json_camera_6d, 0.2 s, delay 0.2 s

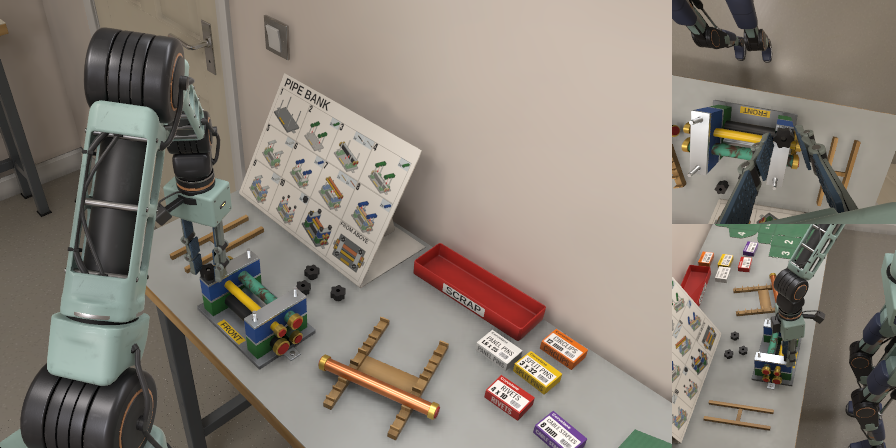R -233 76 1263, -1 78 62, -92 -25 30, 38. Base. Camera 974, 0 -78 -63
{"arm": {"position": [-0.233, 0.076, 1.263], "rotation": [-0.389, 0.570, -0.724, -0.921, -0.247, 0.301], "gripper": 0.038}, "base": [0.000, 0.000, 0.000]}

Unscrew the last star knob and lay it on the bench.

{"arm": {"position": [-0.234, 0.076, 1.263], "rotation": [-0.972, 0.140, -0.187, -0.233, -0.609, 0.758], "gripper": 0.038}, "base": [0.000, 0.000, 0.000]}
